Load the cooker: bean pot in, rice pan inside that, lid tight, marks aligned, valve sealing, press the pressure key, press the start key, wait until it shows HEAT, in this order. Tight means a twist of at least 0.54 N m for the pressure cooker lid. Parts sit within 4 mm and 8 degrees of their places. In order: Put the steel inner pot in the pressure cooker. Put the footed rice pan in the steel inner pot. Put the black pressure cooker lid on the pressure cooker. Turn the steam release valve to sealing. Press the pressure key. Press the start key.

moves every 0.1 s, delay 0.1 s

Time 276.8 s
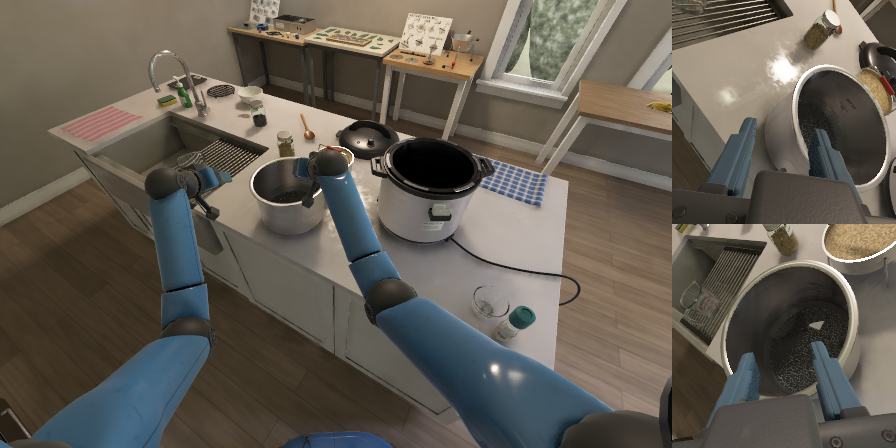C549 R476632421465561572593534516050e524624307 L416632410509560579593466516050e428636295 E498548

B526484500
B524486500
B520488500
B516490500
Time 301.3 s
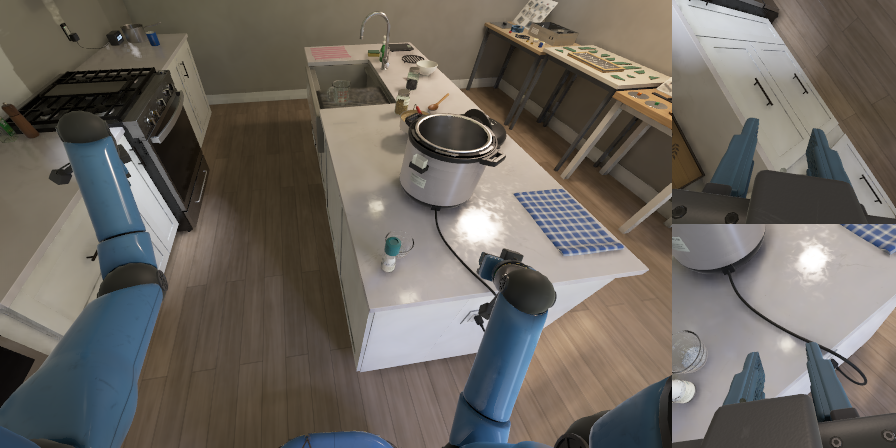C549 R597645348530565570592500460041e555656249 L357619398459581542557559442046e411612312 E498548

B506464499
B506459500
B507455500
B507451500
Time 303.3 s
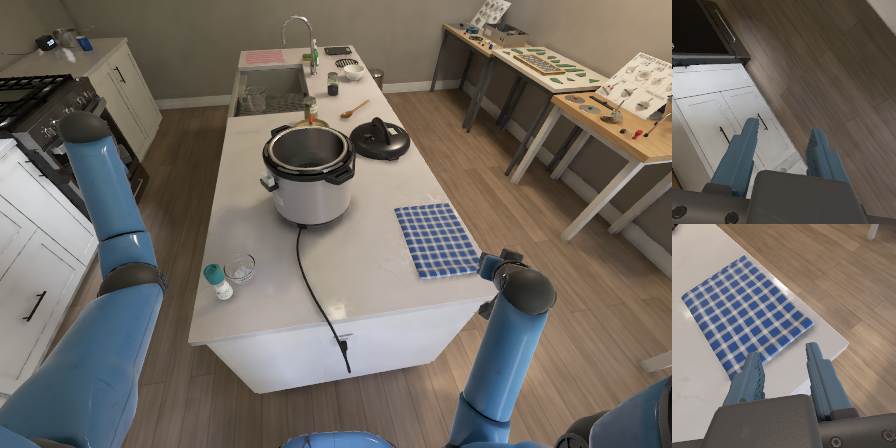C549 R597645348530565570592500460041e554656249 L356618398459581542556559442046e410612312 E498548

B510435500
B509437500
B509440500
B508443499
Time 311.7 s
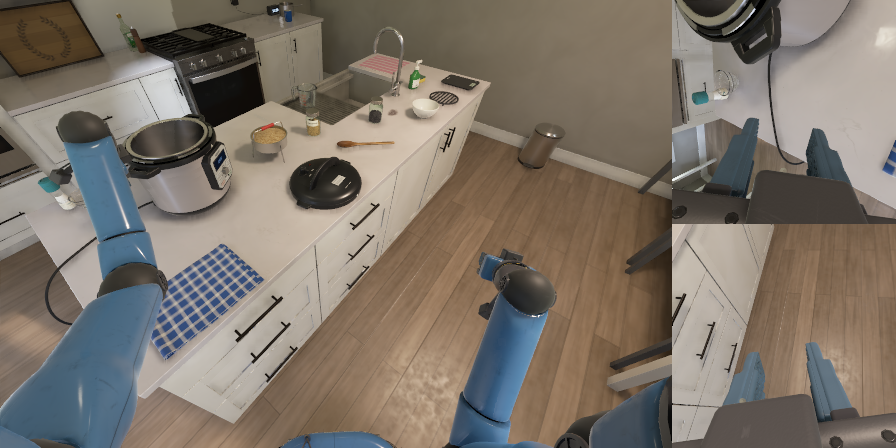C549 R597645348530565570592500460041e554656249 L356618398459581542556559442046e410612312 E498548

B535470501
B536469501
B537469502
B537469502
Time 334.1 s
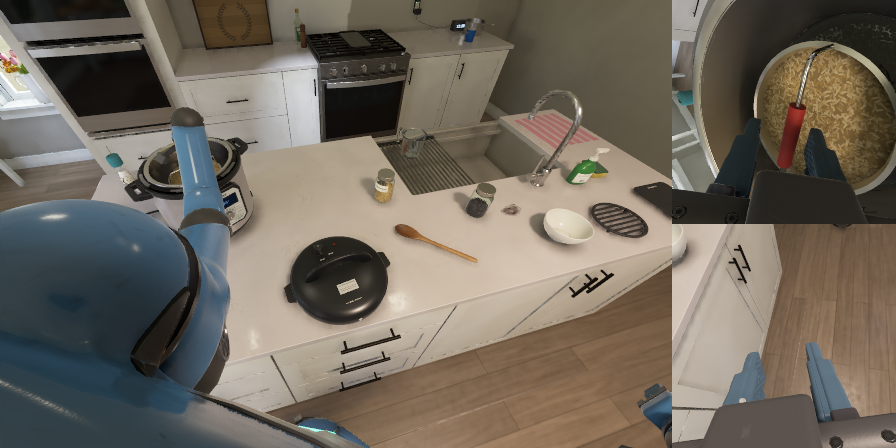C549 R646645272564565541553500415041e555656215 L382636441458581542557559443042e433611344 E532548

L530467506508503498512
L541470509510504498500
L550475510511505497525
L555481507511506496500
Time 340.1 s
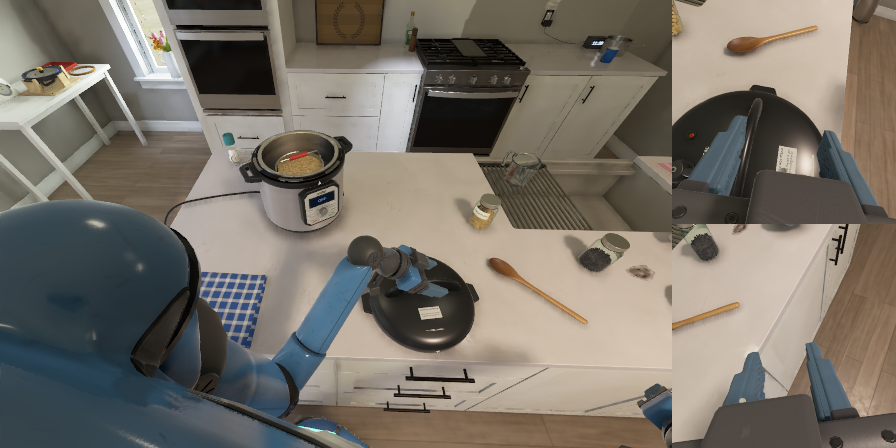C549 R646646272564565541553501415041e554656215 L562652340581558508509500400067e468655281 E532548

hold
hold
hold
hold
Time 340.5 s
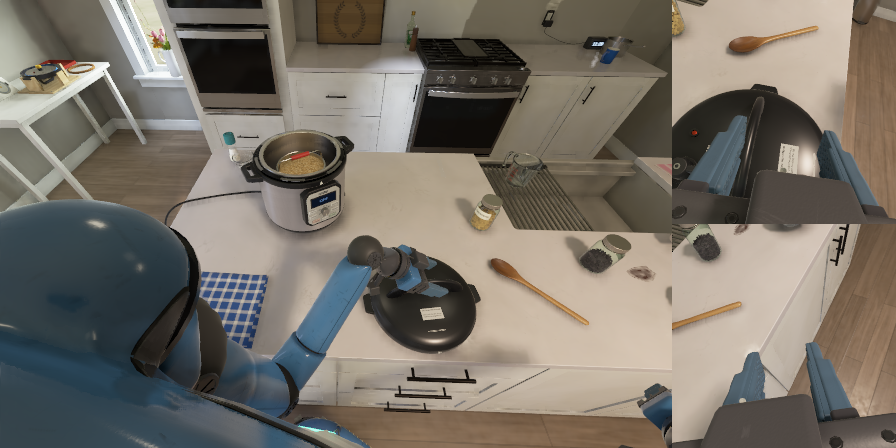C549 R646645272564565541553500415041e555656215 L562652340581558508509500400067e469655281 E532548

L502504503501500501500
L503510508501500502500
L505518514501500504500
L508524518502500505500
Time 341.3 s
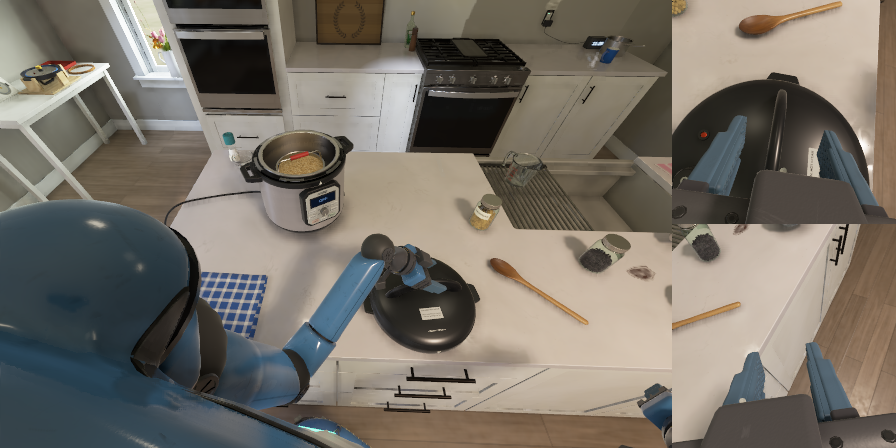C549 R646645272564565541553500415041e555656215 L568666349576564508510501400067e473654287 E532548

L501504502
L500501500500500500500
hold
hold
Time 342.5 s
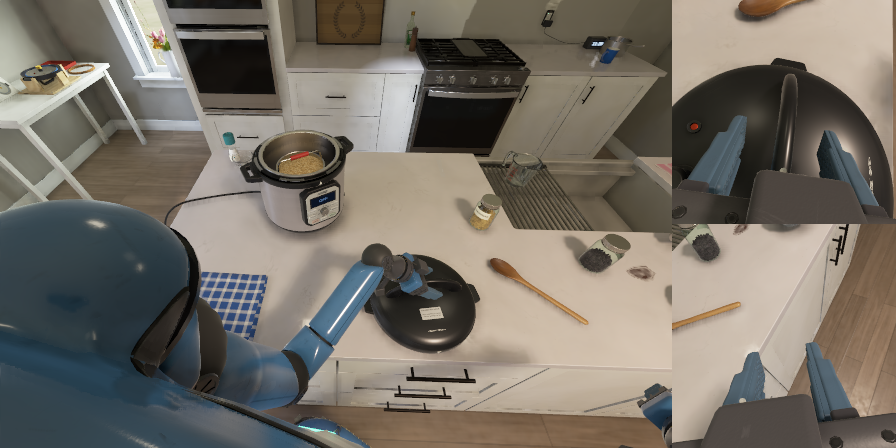C549 R646645272564565541553500415041e555656215 L569678350576565508510500401067e473654286 E532548

hold
hold
L499500499500500500460
L500500499500500500460
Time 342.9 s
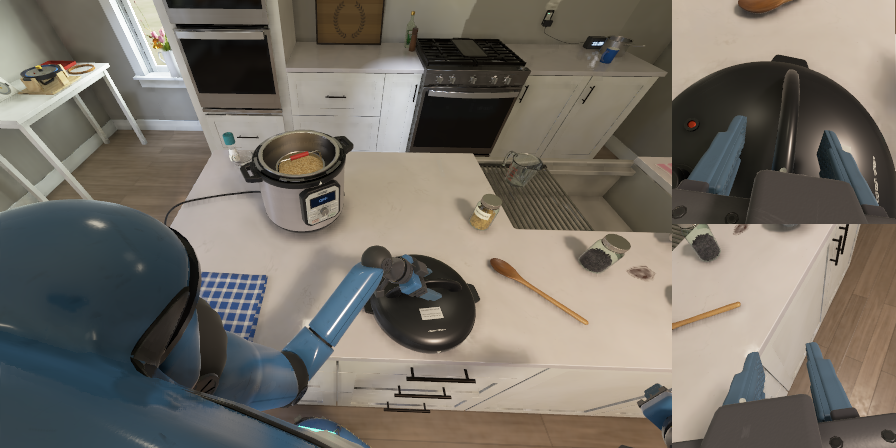C549 R646645272564565541553500415041e555656215 L569679350576564508510500401067e473654286 E532548

L500500500500500500460
hold
L500500500500500500460
L500499500500500500460
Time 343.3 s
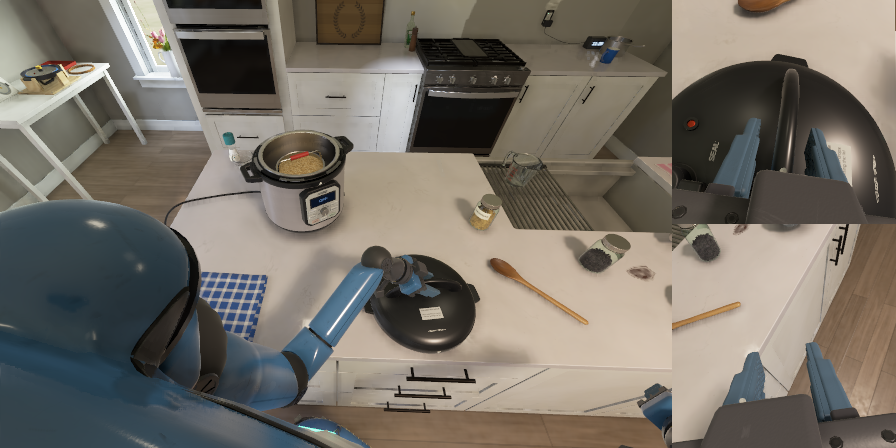C549 R646645272564565541553500415041e555656215 L568679350576564508510500401040e473654286 E532548

L500499500500500500490
L500499500500500500490
L500499500500500500490
hold
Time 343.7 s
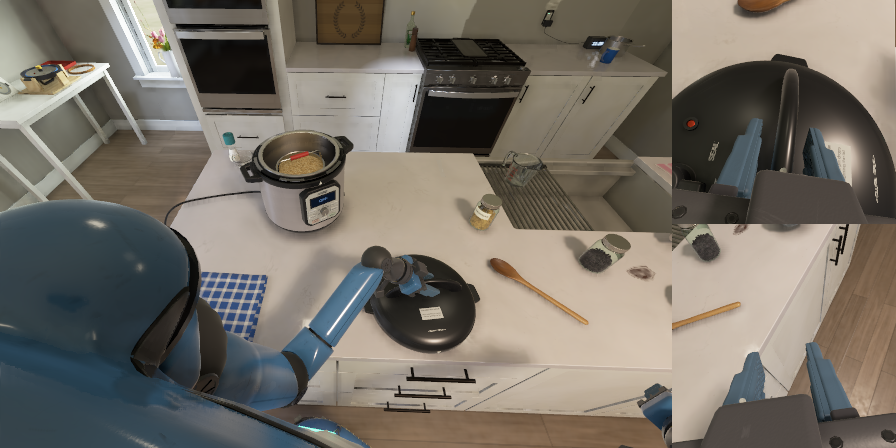C549 R646645272564565541553500415041e555656215 L568679350576564508510500401040e473654286 E532548

hold
hold
hold
hold
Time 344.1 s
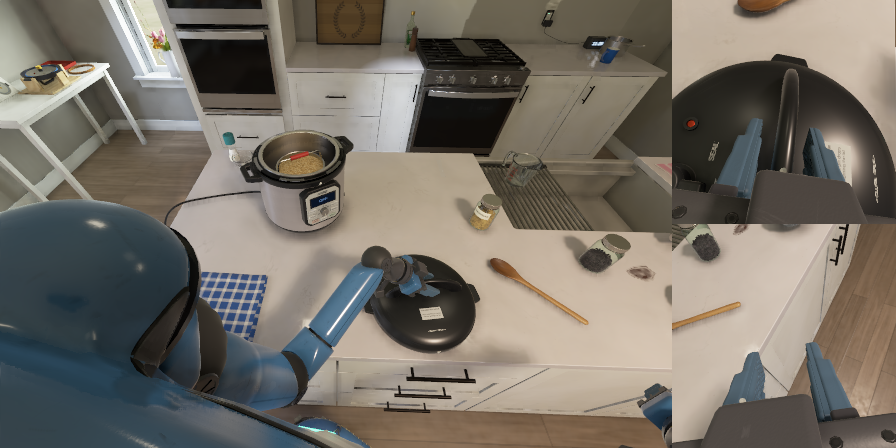C549 R646645272564565541553500415041e555656215 L569679350576564508510500401040e473654286 E532548

hold
hold
hold
hold
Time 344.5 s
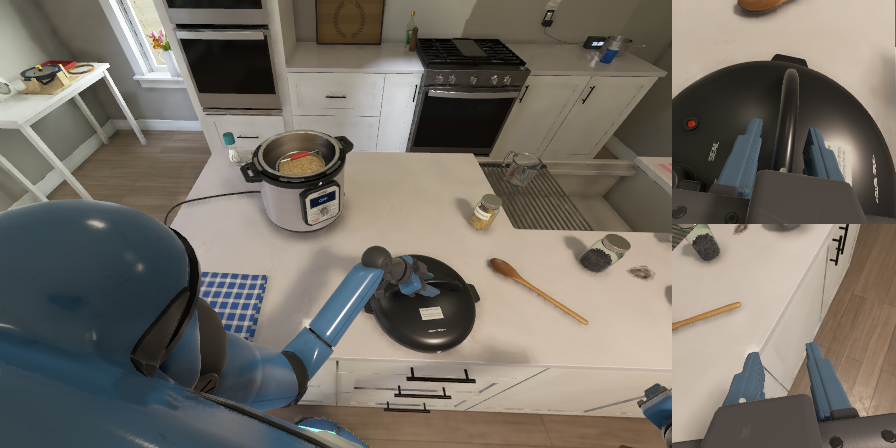C549 R646645272564565541553500415041e555656215 L569679350576564508510500401040e473654286 E532548

L500495500
L500491500
L500482500
L499473500
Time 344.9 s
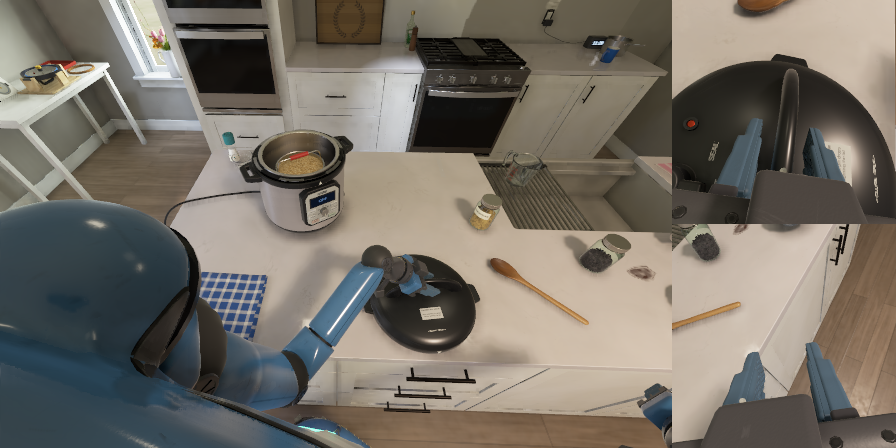C549 R646645272564565541553500415041e554656214 L568678350576565507510499401040e473654285 E532548

L497464500501499499500
L495460502
L493457507501498499500
L490455513501496499500
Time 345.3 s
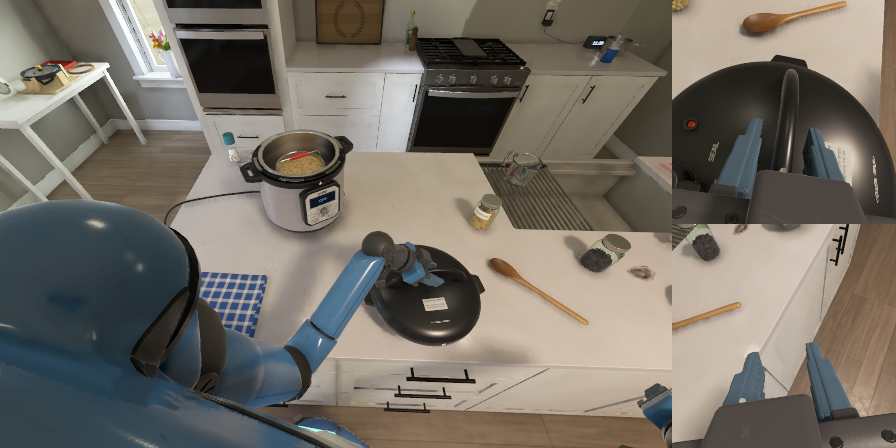C549 R646645272564565541553500415041e555656214 L567664351576565508511499401040e474654288 E532548

L486452518501494500500
L483450522500494500500
L481450524501493499500
L479450525501492499500
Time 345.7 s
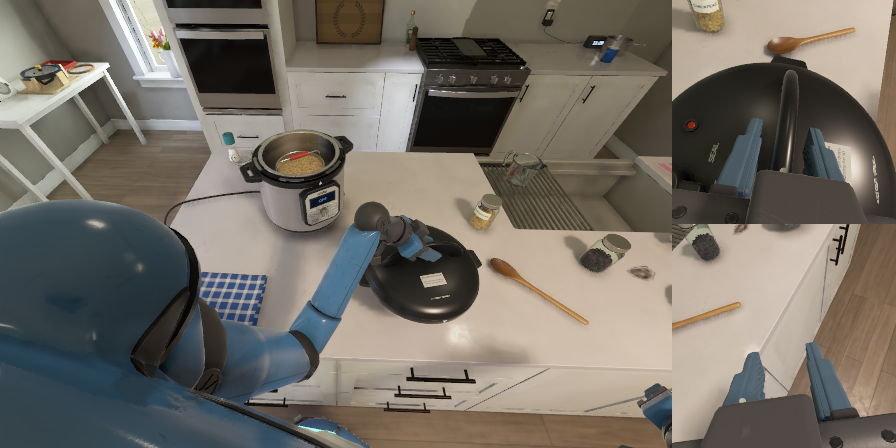C549 R646645272564565541553500416041e554656214 L561645359575565514520499402040e478651295 E532548

L477452525501491499500
L475453527501491499500
L474456529501491500500
L472458531501490500500
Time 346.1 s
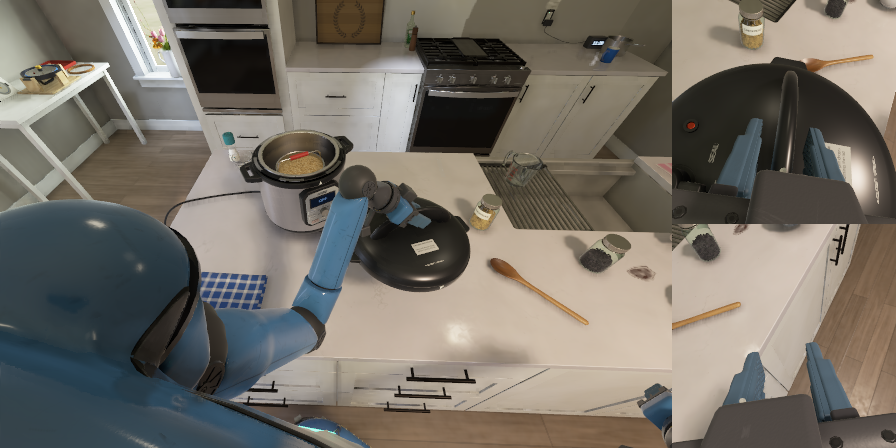C549 R646645272564565541553500416041e555656214 L551626371572565524533499405040e481646307 E532548

L470461532501489500500
L468464533501489500500
L466467534501488499500
L464470534501488499500
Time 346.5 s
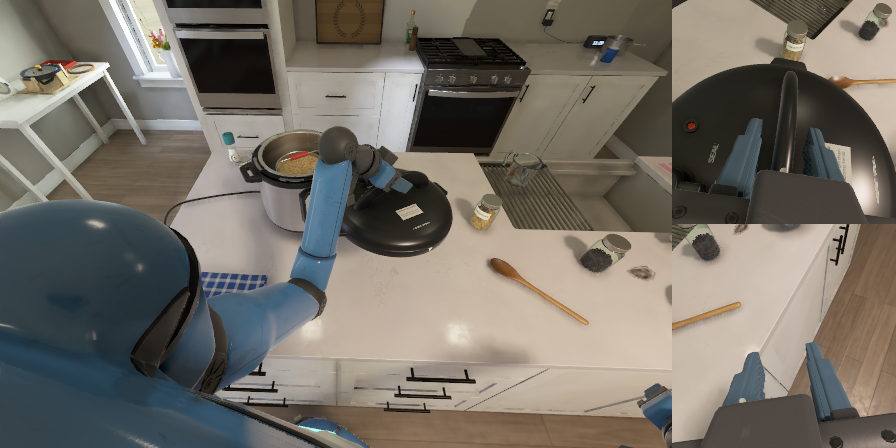C549 R646645272564565541553500416041e555656214 L539611386567565536547499412040e481638320 E532548

L463474535501488500500
L462477536501488500500
L460481537501488500500
L459485537501488500500
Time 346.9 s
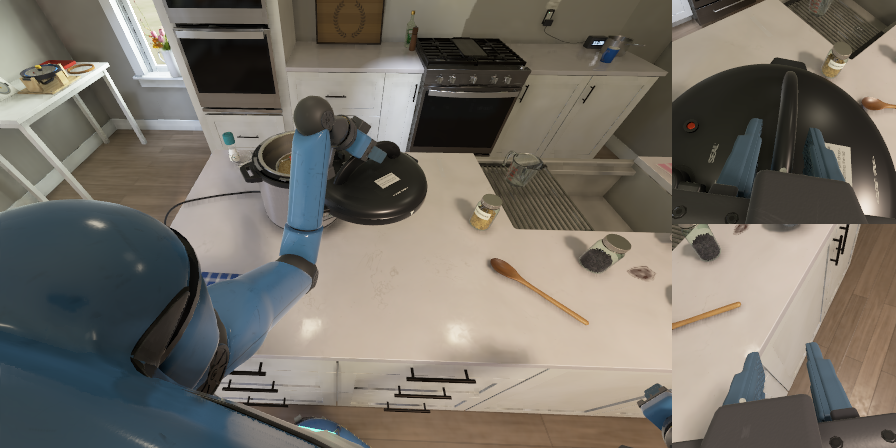C549 R646645272564565541553500416041e555656214 L523602403560565548563499422040e477631330 E532548

L459488537501488500500
L460490536500488500500
L459494536500488500500
L459496536501489500500
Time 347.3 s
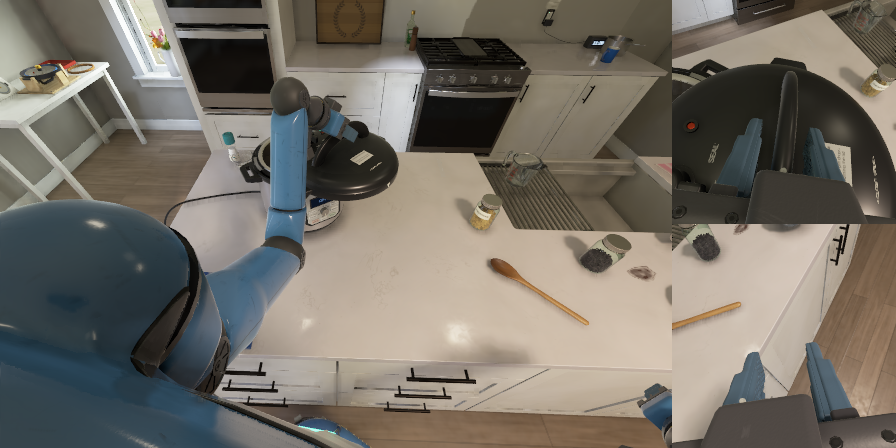C549 R646645272564565541554500416041e555656214 L506599421550565557576500435040e470625337 E532548

L459499536501490500500
L459501536500490500500
L459503536500490500500
L460504534500491500500
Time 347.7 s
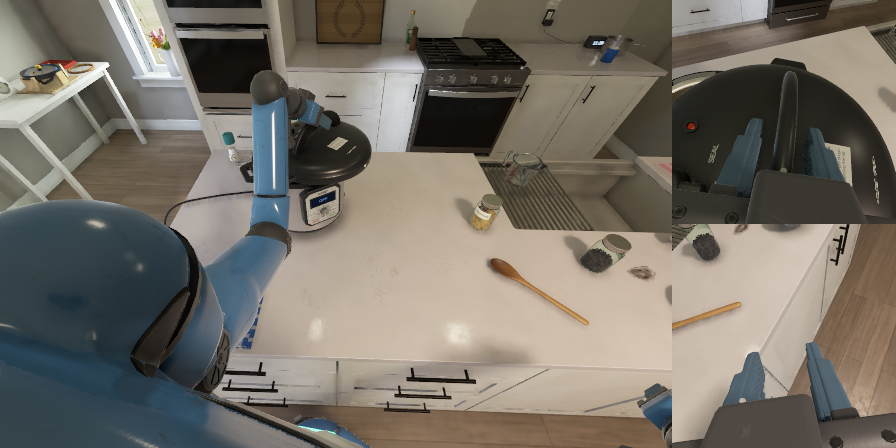C549 R646645272564565541554500416041e555656214 L488601438541565564585499447040e463620342 E532548

L464504530501492500500
L470503525501493500500
L480501516500496501500
L488497508500498501500
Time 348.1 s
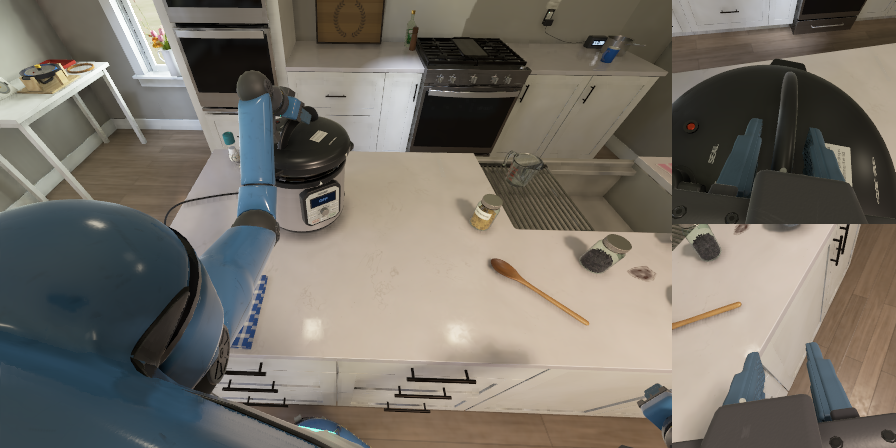C549 R646645272564565541553500416041e555656214 L473606452533565569590499457040e457614346 E532548

L496495501
hold
L501494497
hold
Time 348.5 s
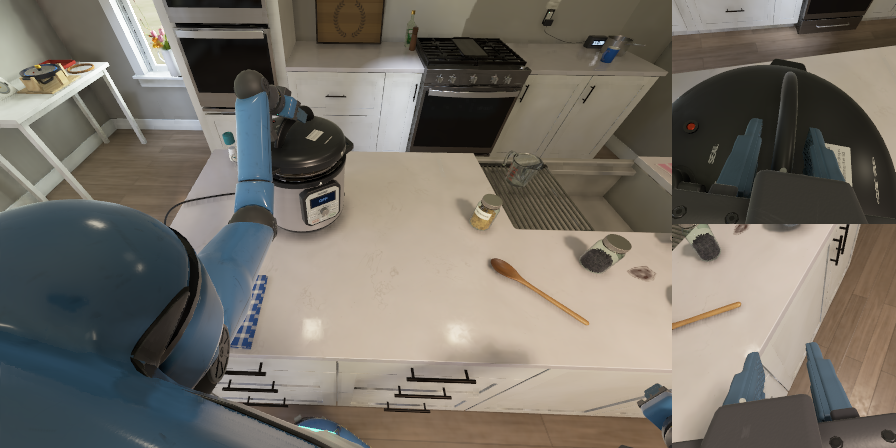C549 R646645272564565541553500415041e555656214 L471606454532565569591500458040e456612347 E532548

hold
hold
hold
L500494495
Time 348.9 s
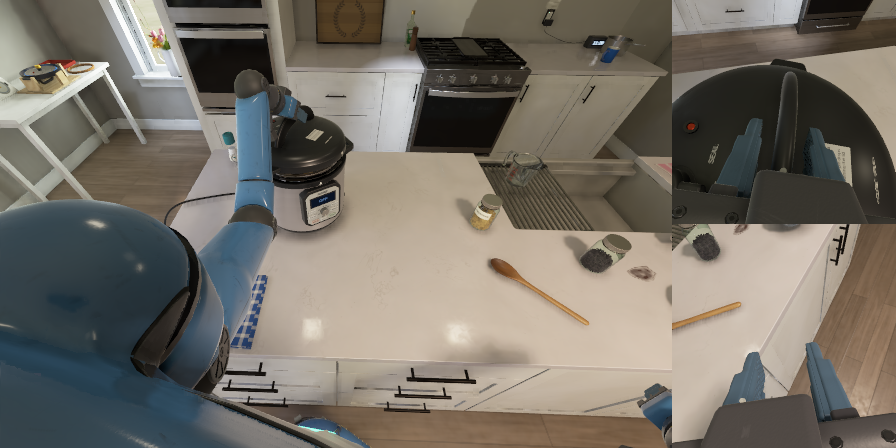C549 R646645272564565541553500415041e555656214 L471606454532565569591500458040e456612347 E532548

L500493494
L500493494
hold
hold
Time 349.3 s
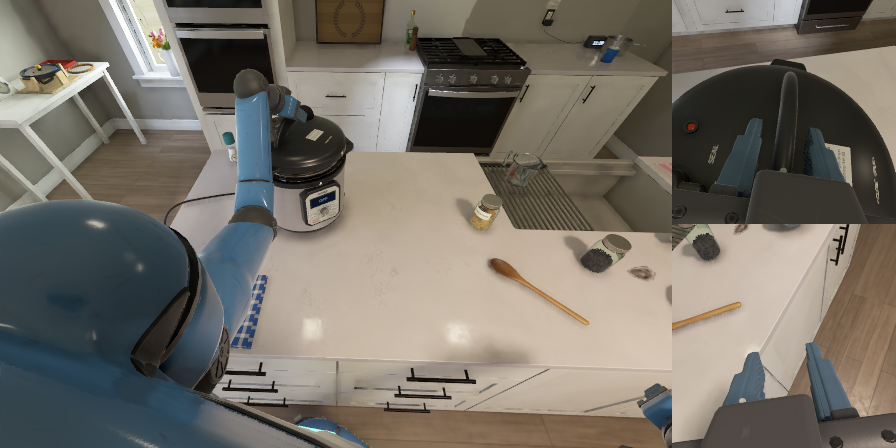C549 R646645272564565541553500415041e555656214 L471605454532565569591500458040e456613347 E532548

L500495497
hold
L500497497501499500500
L500499497502499500500
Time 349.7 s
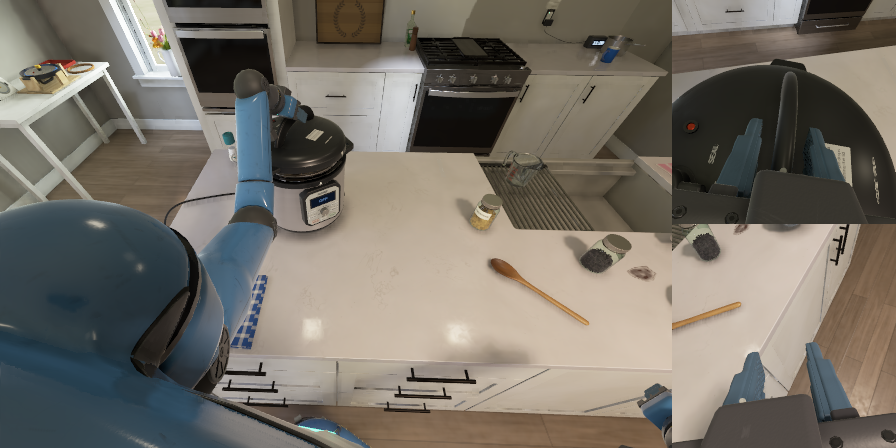C549 R646645272564565541553500415041e555656214 L471606454532565569591500458040e456613347 E532548

L501503497503500499500
L501506498503500499500
L500507498502500500500
L500506498502500500500
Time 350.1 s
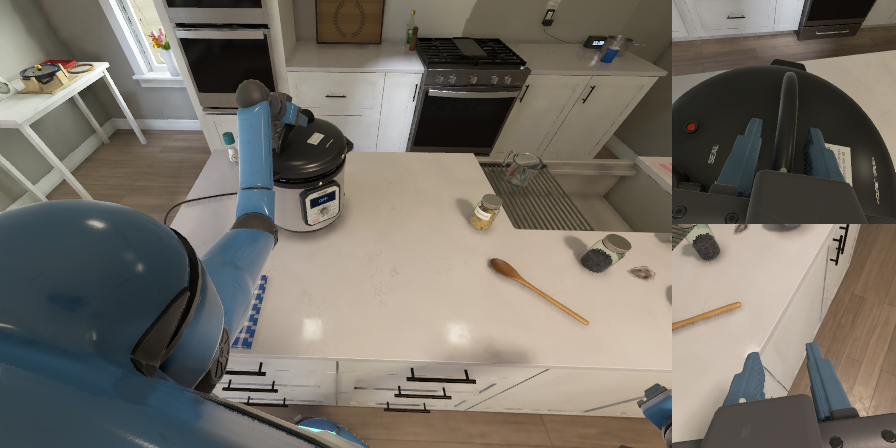C549 R646645272564565541553500415041e555656214 L472610454532562572591500459040e456616345 E532548

L500505497
L499503496
L499501496
L500499497
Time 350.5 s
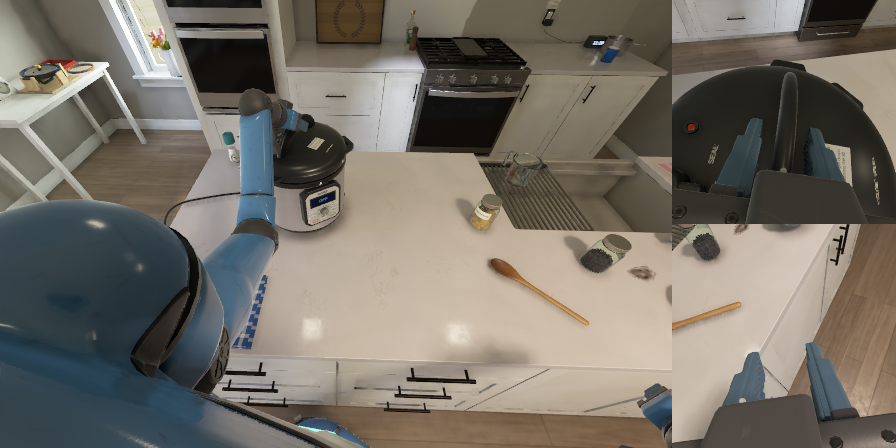C549 R646645272564565541553500415041e555656214 L472613454533561572591500458040e456619343 E532548

hold
L500498498
hold
hold
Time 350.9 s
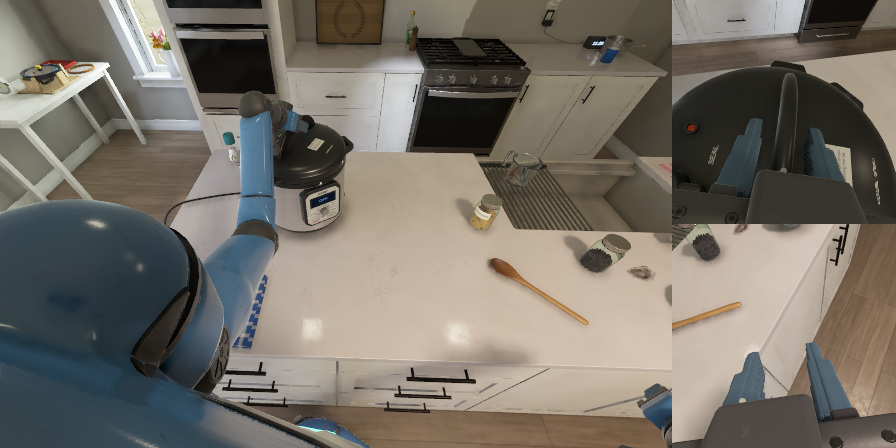C549 R646645272564565541553500415041e555656214 L472614454533560573591501458040e456619343 E532548

hold
hold
hold
hold
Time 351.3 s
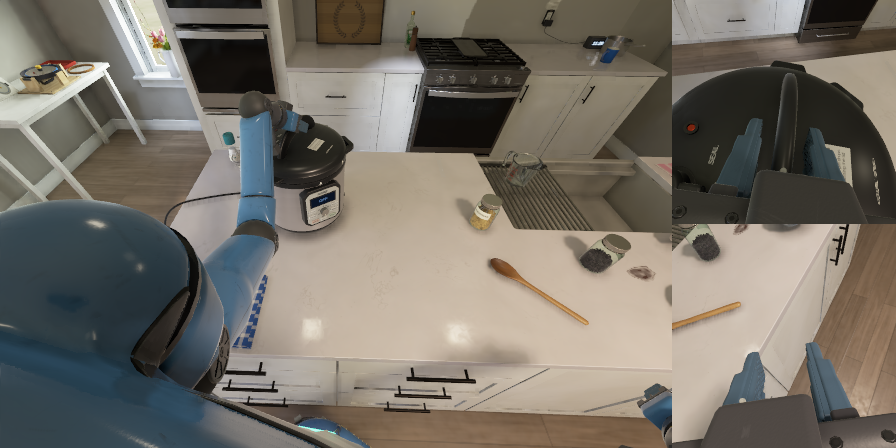C549 R646645272564565541553500415041e555656214 L472614454533560573591501458040e456619343 E532548

L500498498500503500500
L501498498500506500500
L501497497500510500500
L501497497500513501500
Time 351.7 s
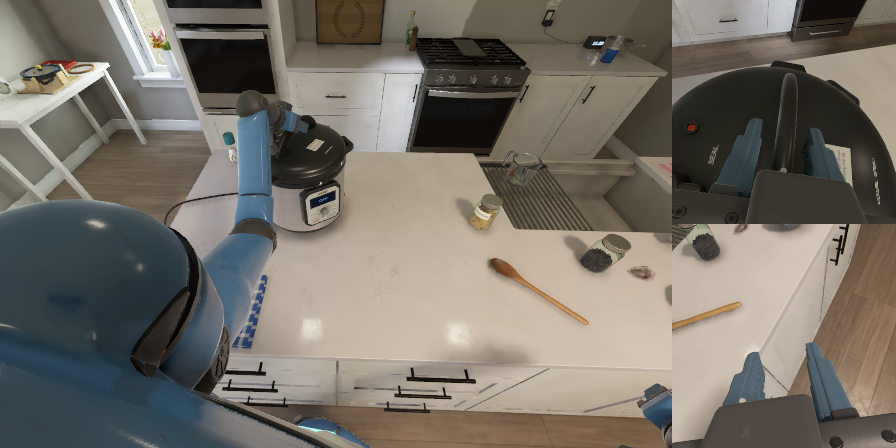C549 R646645272564565541553500415041e555656214 L472614454537560570588501452040e455618343 E532548

L502497497500515501500
L502497497500515501500
L502497497500516501500
L502497497499516501500
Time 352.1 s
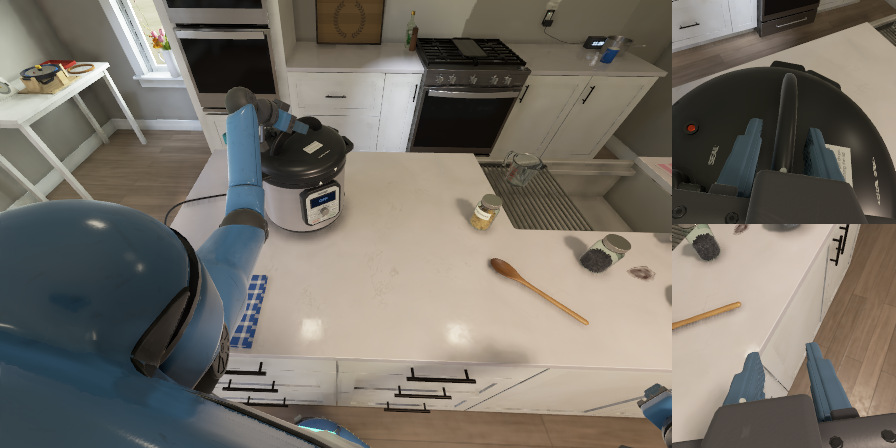C549 R646645272564565541553500416041e555656214 L473614454553560560574501433040e451614346 E532548

L502497497499516501500
L501497497500516500500
L501496496500515500500
L501496497500513500500
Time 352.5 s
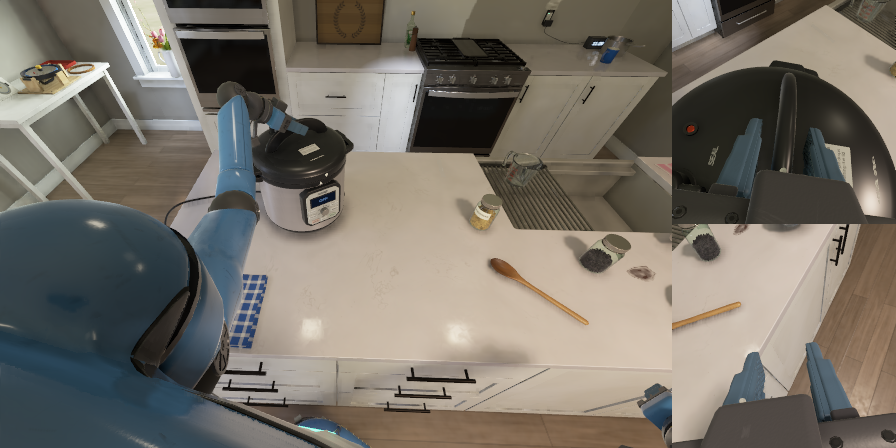C549 R646645272564565541553500416041e555656214 L474614453566560545556501417040e447605351 E532548

L501496497499511500500
L501496497499508501500
L500496498500507501500
L501496498500507500500
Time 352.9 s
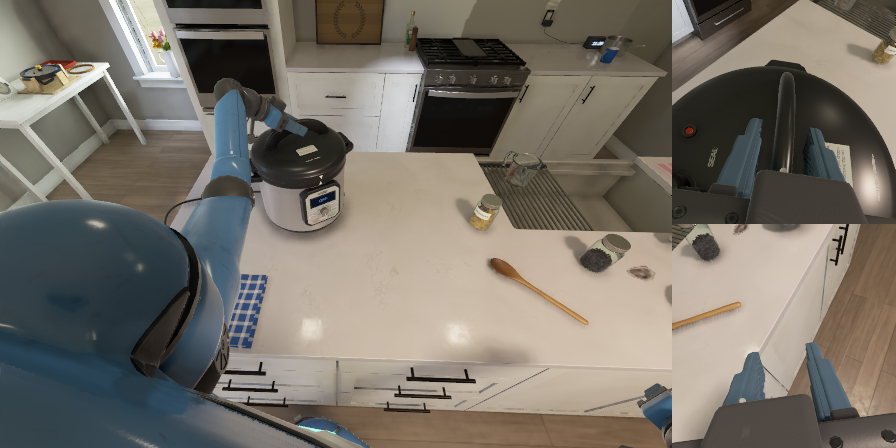C549 R646645272564565541553500415041e555656214 L474614453570561537546502411041e445597354 E532548

L500496498
hold
hold
L500498499499499499513
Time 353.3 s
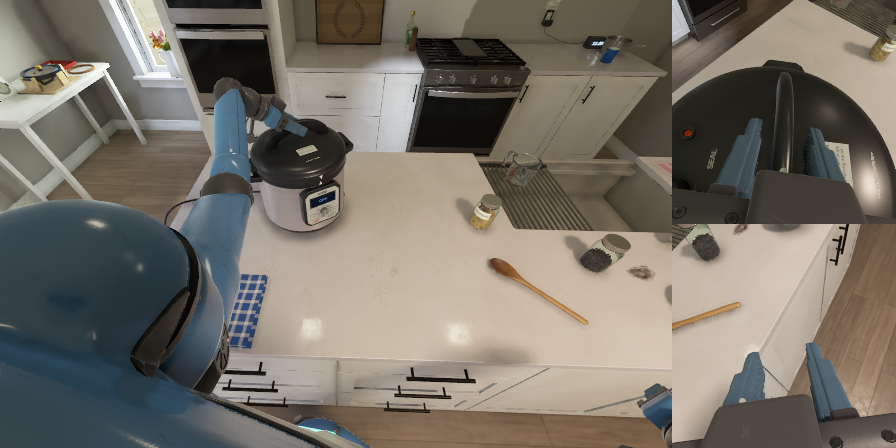C549 R646645272564565541553500415041e555656214 L474614453571561536544502410041e445596354 E532548

L500497500499495499525
L500497499
hold
L500501498500500500500
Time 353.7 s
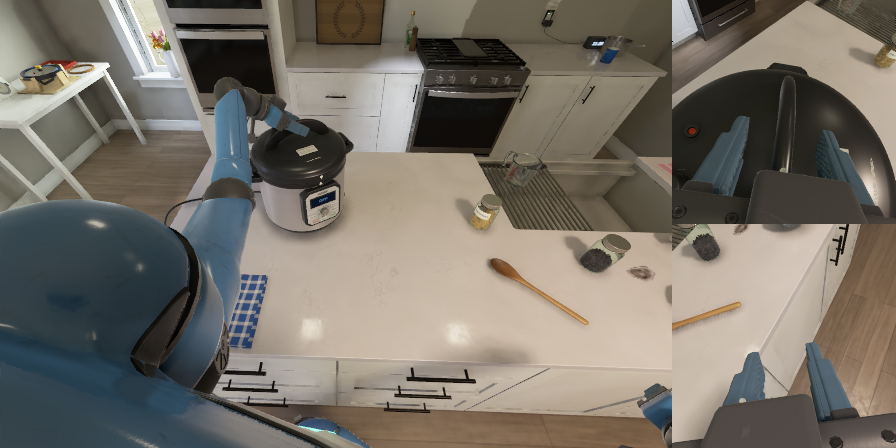C549 R646645272564565541553500415041e555656215 L474613453569560539548501412066e446598354 E532548

hold
hold
hold
L500500500
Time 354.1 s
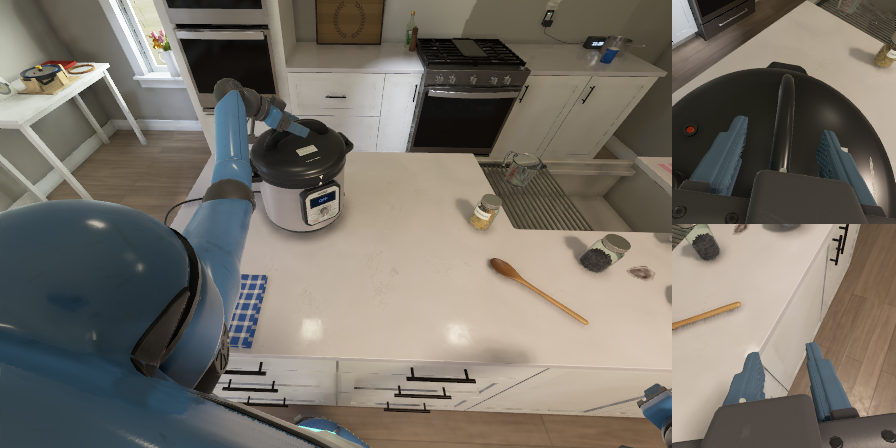C549 R646645272564565541553500415041e555656215 L474614453569560539548501412066e446599353 E532548

hold
hold
L499495499
L497489499500500500481
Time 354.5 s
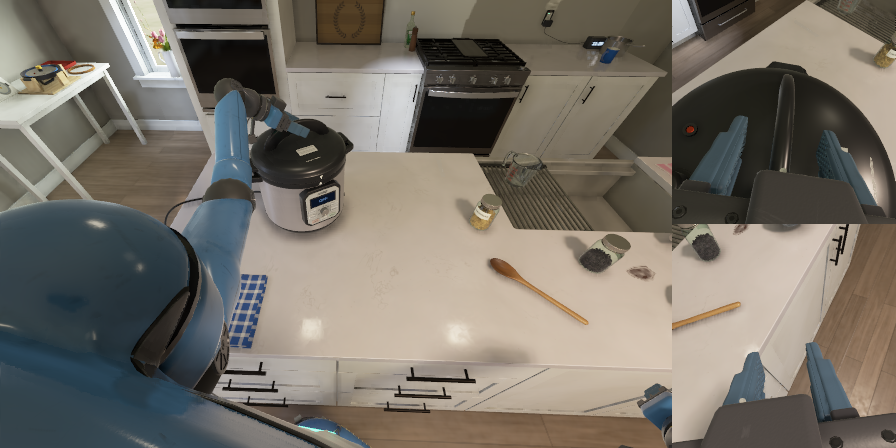C549 R646645272564565541553500415041e555656215 L474613453569560539548501412066e446599354 E532548

L494480498499500501500
L492474496499498501460
L486473497498494503460
L480477499495489506460
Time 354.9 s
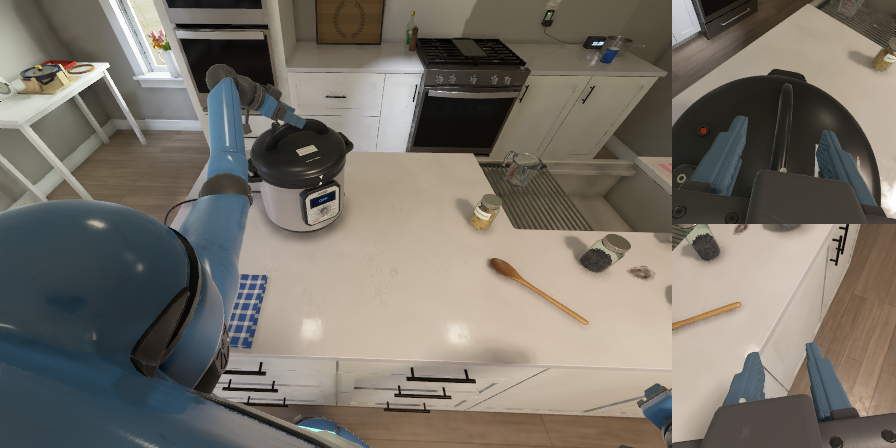C549 R646645272564565541553500415041e555656214 L471604452567562540551501414059e445596354 E532548

L474485501493484507460
L471495502493480508463
L471504503493479508500
L474509504493480506500
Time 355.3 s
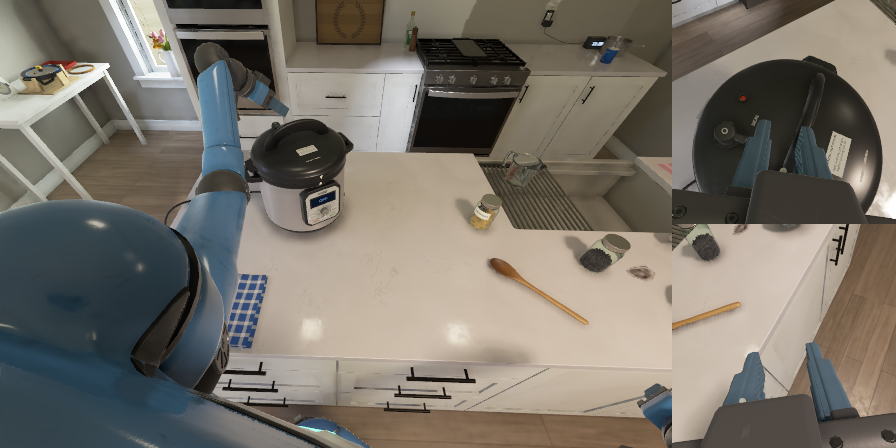C549 R646645272564565541553500415041e555656215 L459599452548573549571500429026e444595355 E532548

L480510503494485504500
L488507502497490503500
L495503501499495502500
hold
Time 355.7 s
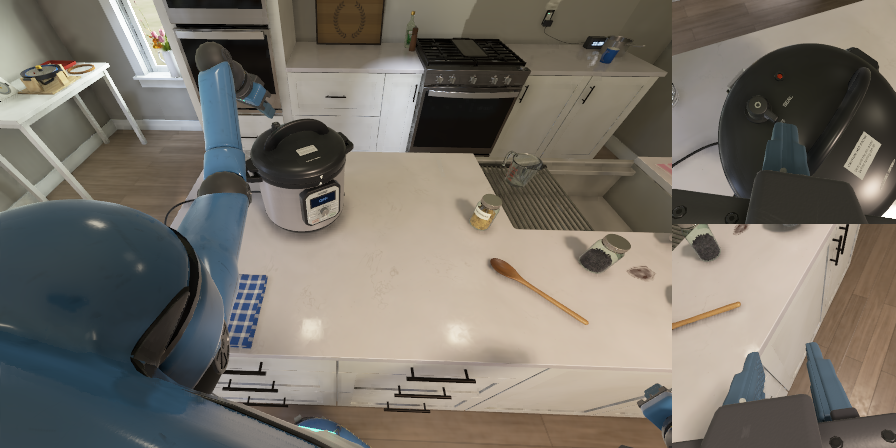C549 R646645272564565541553500415041e555656215 L452603454534579552584500445000e444596354 E532548

hold
L500500499
hold
L499502500
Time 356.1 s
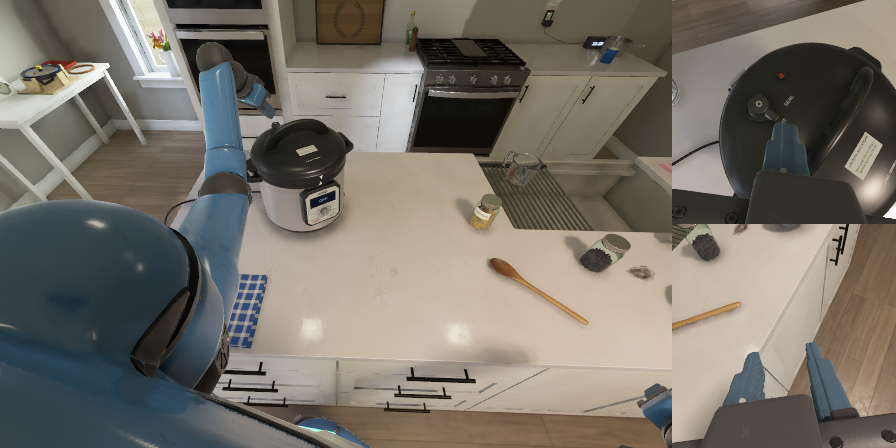C549 R646645272564565541553500415041e555656215 L452603454533579552584500445000e444596354 E532548

L499505501
L500512501
L500520501
L499524501
